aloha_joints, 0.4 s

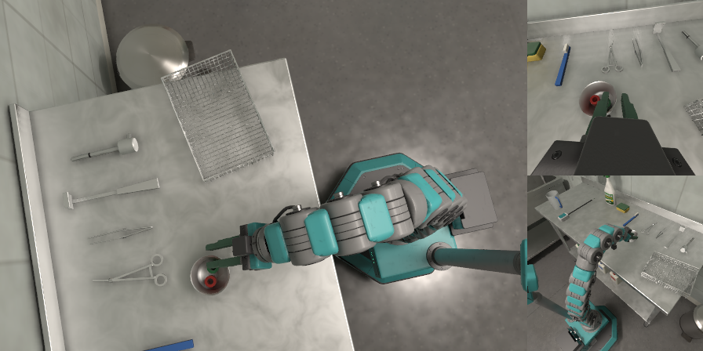R joints -25 1 7 10 -28 29 17, 584 -5 965, 75 0 -67, -13 -98 -14, 23. Torso joints 115. Camera 475 -8 1924, -2 -14 -99, -98 21 -1
[-0.436, 0.021, 0.130, 0.171, -0.485, 0.506, 0.300, 0.28, 0.115]

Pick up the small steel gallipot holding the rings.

[-0.417, 0.014, 0.137, 0.200, -0.489, 0.476, 0.327, 0.28, 0.115]
